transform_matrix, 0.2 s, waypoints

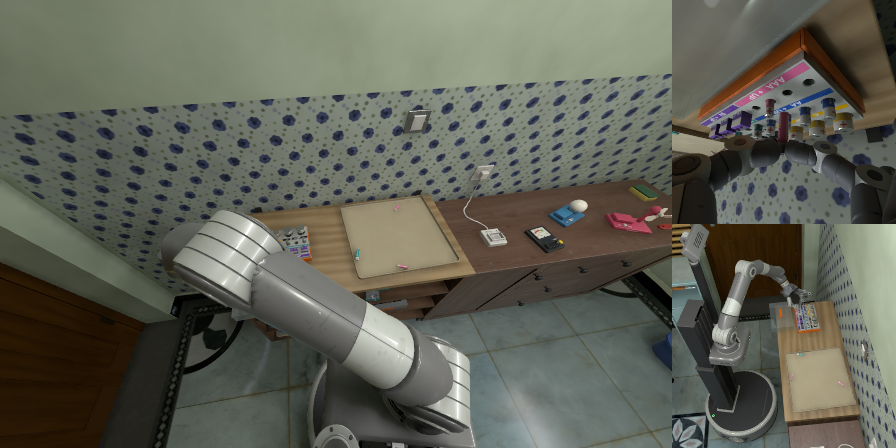R 446 481 944, 60 -36 -72, 51 86 0, 3, tips 0 -15 158, 30 113 166, 0 11 160, -30 113 166. Base. Camera 16 162 1651, 62 4 -78, 7 -100 0
matrix: -0.620 0.508 0.598 0.446 0.363 0.861 -0.355 0.481 -0.695 -0.003 -0.719 0.944; gripper: 0.003; thumb: 0.000 -0.015 0.158; index: 0.030 0.113 0.166; middle: 0.000 0.011 0.160; ring: -0.030 0.113 0.166
base: 0.000 0.000 0.000

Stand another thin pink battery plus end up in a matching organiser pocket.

matrix: -0.620 0.507 0.599 0.445 0.365 0.862 -0.352 0.482 -0.695 0.000 -0.719 0.940; gripper: 0.000; thumb: 0.000 -0.014 0.157; middle: 0.000 0.010 0.159
